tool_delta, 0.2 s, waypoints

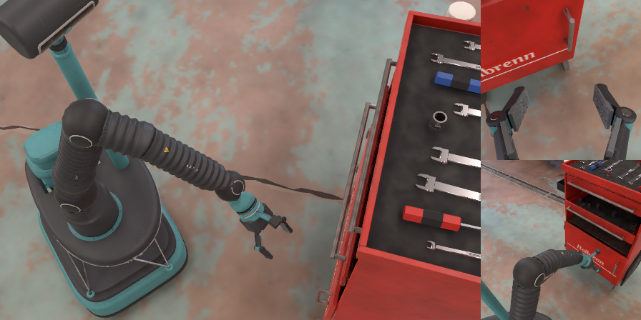R 28 1372 488, 52 76 -39, -60 1 -80, 79. Camera 1900, -5 88 48, 100 6 0

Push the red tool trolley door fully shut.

R497501498500499500517
